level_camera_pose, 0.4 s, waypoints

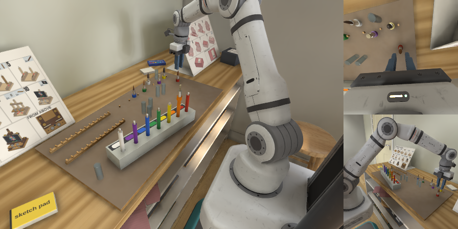R 55 404 970, 0 100 0, 61 0 79, 24. Base. Camera 502, 3 59 81, 100 -5 0
R514601493500600500561500579024 B500500500

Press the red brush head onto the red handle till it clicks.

R514607493499600500561500579024
